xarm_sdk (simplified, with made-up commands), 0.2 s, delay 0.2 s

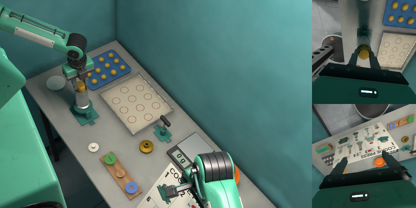R 459 -199 398, 0 0 -100, 0 100 0, 110. L 384 466 200, 0 0 -100, 100 7 0, 34. Base. Camera 131 -398 1281, 35 48 -80, 87 -48 9
right.set_servo_cartesian([459.0, -199.2, 397.6, -180.0, -0.1, -180.0])
right.set_gripper_position(850)
left.set_servo_cartesian([383.7, 465.9, 200.0, -179.8, -0.1, 94.1])
left.set_gripper_position(265)
base.move(0.0, 0.0, 0.0)

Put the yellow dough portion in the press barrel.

right.set_servo_cartesian([458.9, -199.3, 397.5, -180.0, -0.1, -180.0])
left.set_servo_cartesian([383.6, 466.0, 188.7, -179.9, -0.1, 94.1])
left.set_gripper_position(252)
base.move(0.0, -0.1, 0.0)
